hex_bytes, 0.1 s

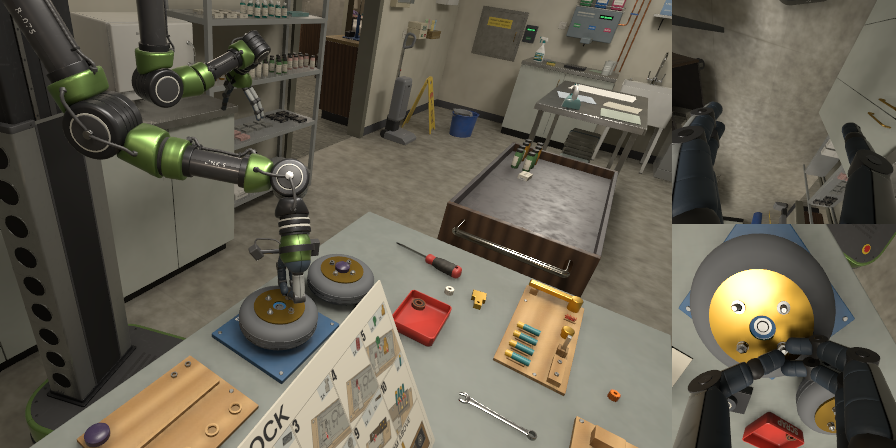R -22 573 677, 0 100 1, -32 -1 95, 0, tips 0 -8 128, 12 10 131, -12 4 128. L -276 454 1492, 7 99 12, -92 1 40, 126, tips 0 75 145, 12 -74 147, -12 -74 147. Base. Camera 648, 6 50 86, 99 -12 0

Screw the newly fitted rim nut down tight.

7FA7F98007EF808ACEFFF800800800800800800800800800800800800800800800000800800800800800800800800800800800800
